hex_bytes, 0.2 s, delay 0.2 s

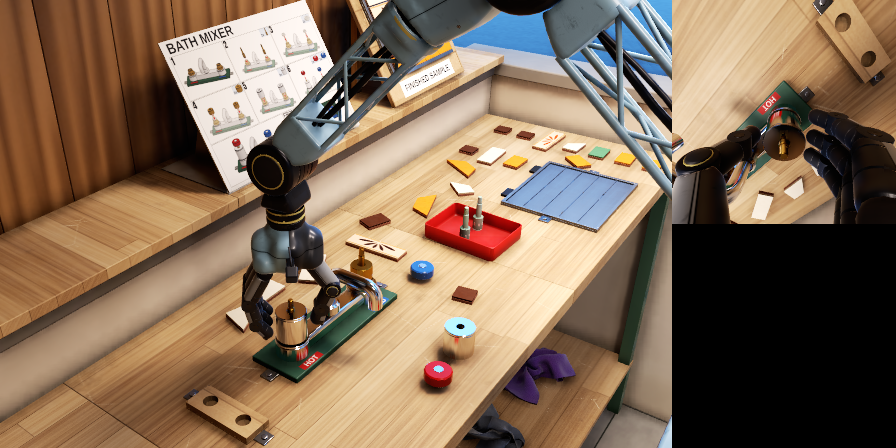R -85 729 993, 0 100 0, -100 0 -8, 61, tips 0 -43 176, 30 40 178, 0 41 178, -30 40 178. Camera 820, -1 49 87, 100 2 0

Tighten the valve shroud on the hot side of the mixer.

7FB8047F58017FC33F9A9800800800800800800800800800800800800
